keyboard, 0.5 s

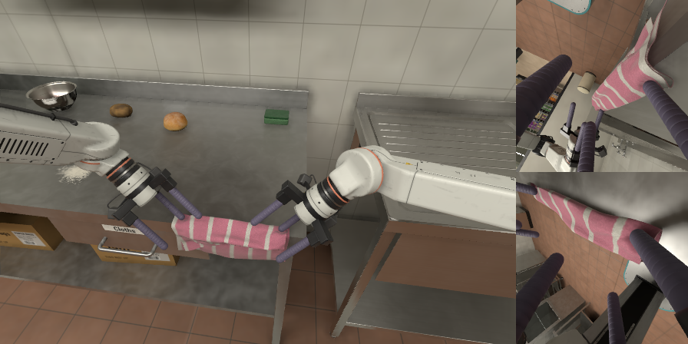R 34 499 361, -67 74 -5, 47 48 74, 92. L -181 498 390, 61 76 -23, -27 47 84, 99. Camera 1418, 0 65 76, 100 0 0

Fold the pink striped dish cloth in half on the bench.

R> d7 f4 s6 i9 q5 j6
